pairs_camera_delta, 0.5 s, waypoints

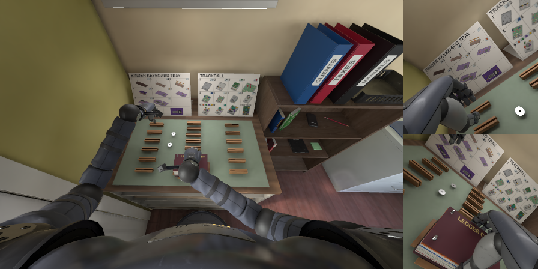R -58 139 677, -1 53 85, 1 -85 53, 88, tips 15 -7 124, 21 96 125, 4 97 125, -13 96 121, -28 93 108. L -254 -89 729, 0 43 90, -1 90 -43, 20, tips 15 -29 124, 21 -64 125, 4 -64 125, -13 -65 122, -27 -67 109. Base. Head 0 54. Camera 716, 0 -58 -81

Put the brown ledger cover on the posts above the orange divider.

R: position x=+0 y=+2 z=+3 rotation rx=+0.3 ry=+0.0 rz=+0.0 grip=-3 thumb thumb_x=+0 thumb_y=+1 thumb_z=+0 index index_x=+0 index_y=-2 index_z=+1 middle middle_x=+0 middle_y=+0 middle_z=+0 ring ring_x=+0 ring_y=-1 ring_z=+0 little little_x=+0 little_y=+0 little_z=+0 | L: position x=-1 y=+1 z=+0 rotation rx=+0.0 ry=+0.0 rz=+0.2 grip=+1 thumb thumb_x=+0 thumb_y=+0 thumb_z=+0 index index_x=+0 index_y=+0 index_z=+0 middle middle_x=+0 middle_y=+0 middle_z=+0 ring ring_x=+0 ring_y=+0 ring_z=+0 little little_x=+0 little_y=+0 little_z=+0 | base forward=+0 left=+0 turn_left=-0.1
